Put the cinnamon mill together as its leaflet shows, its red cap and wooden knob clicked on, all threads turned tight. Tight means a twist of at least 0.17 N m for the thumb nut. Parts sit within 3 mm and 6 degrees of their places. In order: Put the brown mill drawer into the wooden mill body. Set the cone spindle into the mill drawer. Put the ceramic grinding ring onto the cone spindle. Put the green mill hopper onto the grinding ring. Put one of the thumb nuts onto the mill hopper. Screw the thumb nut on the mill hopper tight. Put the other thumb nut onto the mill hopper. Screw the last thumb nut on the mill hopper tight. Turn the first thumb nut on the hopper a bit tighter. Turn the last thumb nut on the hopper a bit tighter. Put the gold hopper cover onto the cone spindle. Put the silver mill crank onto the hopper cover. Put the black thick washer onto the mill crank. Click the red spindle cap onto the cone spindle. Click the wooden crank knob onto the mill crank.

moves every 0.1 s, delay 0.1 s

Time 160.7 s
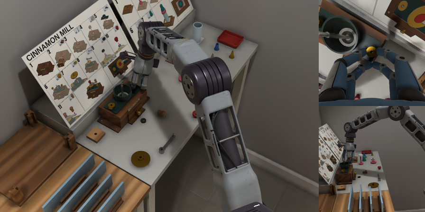C549 R479777517479598500499500600020t518482646i518518647m482507643r482494643e529691434

R495500510500441500500i500501500m500501500r500499500
R494501509500440500500t500500499i500501500m500501500r500499500
R492501507500440500500t500498500i500503500m500503500r500497500
R490501505500439500500t500496500i500504500m500504500r500496500
R490500503500440500500i500502500
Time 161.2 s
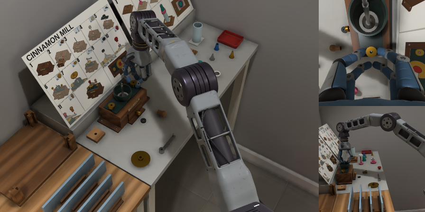C549 R477777521489598483414499552025t518479646i518520647m482509643r482492643e522708446

R490501501500442500500t500499500i500501500m500507502r500493502
R490500499500448500500t500501500m500508503r500491503
R494500499500467500500m500508503r500491503
R498500499500487500500m500506502r500494502
Rr500496501
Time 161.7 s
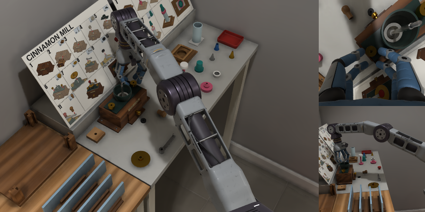C549 R472777522507598481407499464029t518477647i518522647m482518646r482482646e513722451

hold
Rt500502500i500498500m500498500r500502500
Rt500505500i500495500m500495500r500505500
Rt500505500i500495500
Rt500501500i500498500m500499500r500501500
Rt500507497i500490496m500491496r500509496
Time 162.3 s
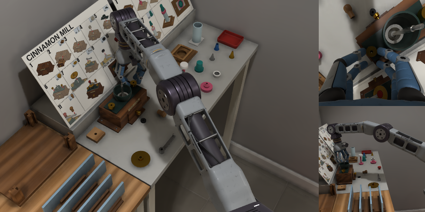C549 R473777522507598481407499463023t518481647i518519647m482518647r482482647e513721451

Rt500513494i500481491m500483492r500517492
R500500500500504500500t500517493i500476489m500478490r500522490
R503499501500521500500m500486494r500514494
R507499501500539500500t500517493i500476490m500489495r500511495
R510499500500552500500t500516494i500479492m500491497r500509497
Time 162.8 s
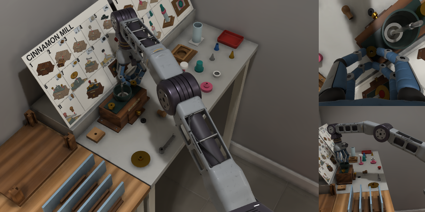C549 R473777522505598480404500473019t518482646i518517646m482506641r482494641e514721451

R511500498499558500500t500514495i500482493m500493498r500507498
R510500496499561500500m500493497r500507497
R509500494500561500500t501515494i500480492m500492496r500508496
R508499492500561500500i500479491m500491495r500509495
R506499491500561500500i500480492m500492496r500508496
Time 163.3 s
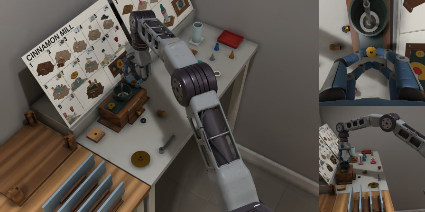C549 R478777521486598485426500567019t518482646i518517646m482506642r482494642e524704445

R504500490500559499500t500514494i500481492
R502500490500553499500t500514495i500482493m500493497r500507497
R500499494500533500500
R500499498500513500500t500513495m500494497r500506497
R500500500t500512495i500482493
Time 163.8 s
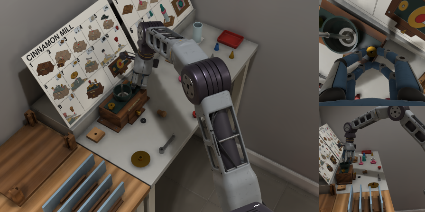C549 R479777517479598502508500600019t518483646i518518646m482506642r482494642e529690433

Rt500511496i500484494m500496498r500504498
R500500501500496500500t500508497i500488496m500497499r500503499
R499500504500479500500t500503499i500496499m500499500r500501500
R499500508500459500500t501500500i500501500m500500499r500500499
R497500510500446500500t500499500m500501500r500499500
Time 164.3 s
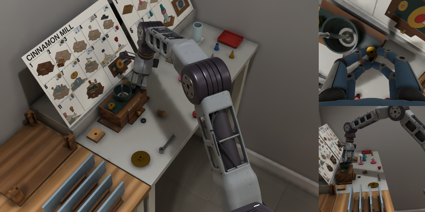C549 R479777517479598501506500600020t518482646i518518646m482506643r482494643e529691434

R495500510500441501500
R493501509499440501500t500500499i500501500m500501500r500499500
R492501507500440500500t500498499i500503500m500503500r500497500
R490501505500439500500t500496499i500504500m500504500r500496500
R489500503500440500500i500502500
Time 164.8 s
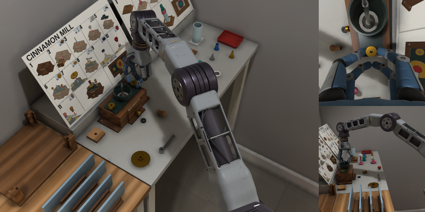C549 R477777522489598482415500552024t518479646i518520647m482508643r482492643e522708447

R489501501500442500500t500499501i500501500m500508502r500492502
R490500498500448500500t500501501m500509503r500491503
R494500499500467500500m500509503r500491503
R498501500500487500500
Rm500503501r500497501
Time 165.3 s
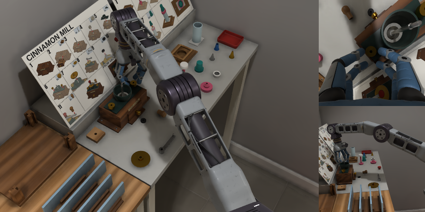C549 R472777522507598481407500464029t518477647i518522647m482519645r482481645e513722451

Rm500502501r500498501
Rt500502500i500498500m500499501r500501501
Rt500506500i500495500m500496500r500504500
Ri500495500m500495500r500505500
Rt500502499i500497499m500497499r500503499
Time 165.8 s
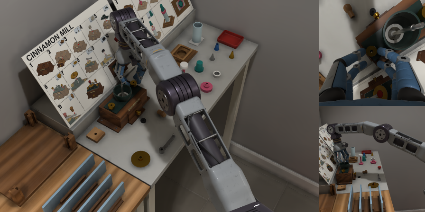C549 R473777522507598481407499463025t518480647i518520647m482520647r482480647e513722451

Rt500507497i500489496m500489496r500511496
Rt500514494i500480492m500481492r500519492
R501500500500504500500t500517493i500476489m500479490r500521490
R504499500500521500500i500477490m500486493r500514493
R507499501500539500500t500518493i500476490m500488495r500512495
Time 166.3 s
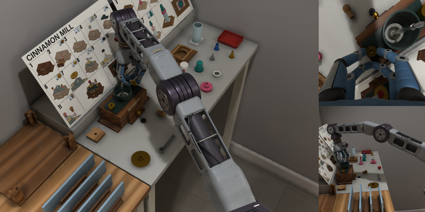C549 R473778522506598481406500467018t518482646i518517646m482506642r482494642e513722451

R510499500500552500500
R511499498500558500500
R510499496500561500500t501516494i500478491m500489495r500511495
R509500493500561500500t501514494i500480491m500492496r500508496
R507500492500561500500t501512496i500483494m500495498r500505498
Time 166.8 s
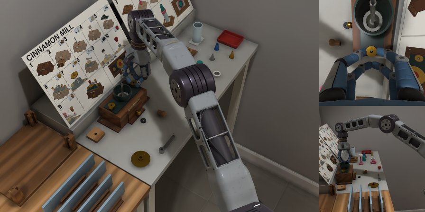C549 R477777521488598484419500559018t518482647i518517646m482506642r482494642e522708447

R505499490500561500500t500511496i500486495m500497499r500503499
R503499490500559500500t500510496i500487495m500498499r500502499
R501500490500553500500t500509497i500489496m500499500r500501500
R499500493500533500500t500508497i500490496m500501500r500499500
R499500497500513500500
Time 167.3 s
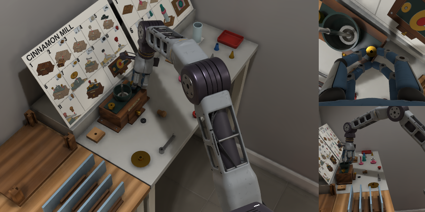C549 R480777518479598500499500600019t518482647i518517646m482507643r482493643e529691434

R499500500t500507498i500490497m500501500r500499500
hold
R499500501500496500500t500506498i500491497m500499500r500501500
R499500504500478500500t500502499i500497499m500499500r500501500
R498500508500458500500t500500499i500501500m500501500r500499500
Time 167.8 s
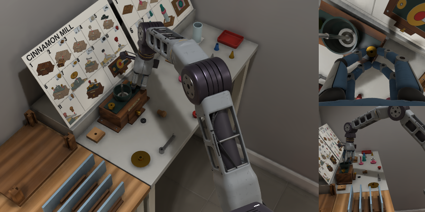C549 R479777517479598502509500600020t518482647i518518647m482508643r482492643e529690433

R496500510500445500500t500499500
R495500510500441501500i500501500m500502500
R493501509500440501500t500499500i500501500r500498500
R491501507500440500500t500497500i500503500m500503500r500496500
R490501505500440500500t500496499i500504499m500504500r500496500
